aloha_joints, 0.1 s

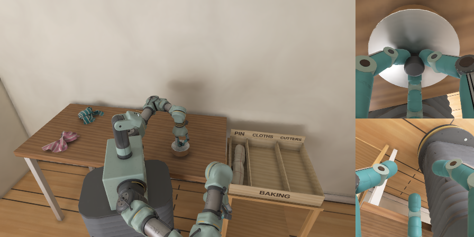R joints 125 60 -96 120 -108 128 38, 364 -290 1042, -1 0 -100, -94 35 1, 49, tips 0 -32 146, 28 16 147, -28 16 146. L joints 97 69 -80 135 -120 123 15, 338 305 929, 2 0 -100, 98 -18 2, 12, tips 0 15 145, 13 -7 145, -11 -7 145. Torso joints 266. Base. Camera 140 -808 1880, 14 82 -55, 98 -18 -2
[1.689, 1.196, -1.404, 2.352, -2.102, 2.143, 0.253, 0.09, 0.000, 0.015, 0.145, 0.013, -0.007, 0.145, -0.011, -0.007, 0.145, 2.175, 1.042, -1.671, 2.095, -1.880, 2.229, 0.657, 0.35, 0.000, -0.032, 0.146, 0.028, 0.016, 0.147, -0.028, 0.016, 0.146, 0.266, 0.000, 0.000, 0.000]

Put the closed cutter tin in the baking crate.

[1.688, 1.189, -1.407, 2.343, -2.104, 2.144, 0.250, 0.00, 0.000, 0.003, 0.139, -0.003, 0.002, 0.135, 0.004, 0.002, 0.135, 2.170, 1.040, -1.676, 2.086, -1.883, 2.226, 0.650, 0.35, 0.000, -0.032, 0.146, 0.028, 0.016, 0.147, -0.028, 0.016, 0.146, 0.266, 0.011, -0.006, 0.000]
